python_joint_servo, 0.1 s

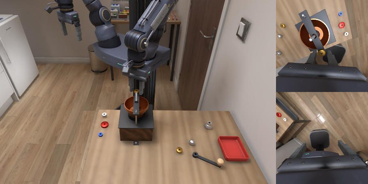R joints -4 17 33 106 -26 74 47, 368 -87 1129, 0 0 -100, 0 -100 0, 110. L joints 40 20 25 107 -34 54 -168, 401 364 1002, 0 0 -100, 14 -99 0, 37. Torso joints 584. Base. Camera 924 778 1500, -63 -49 -61, -61 79 0
right.servo_j([-0.063, 0.302, 0.567, 1.850, -0.461, 1.283, 0.816])
right.gripper.move(0.110)
left.servo_j([0.703, 0.342, 0.440, 1.870, -0.601, 0.946, -2.934])
left.gripper.move(0.037)
torso.move(0.584)
base.move(0.000, 0.000, 0.000)

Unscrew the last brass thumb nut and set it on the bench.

left.servo_j([0.706, 0.345, 0.438, 1.875, -0.603, 0.935, -2.935])
left.gripper.move(0.015)
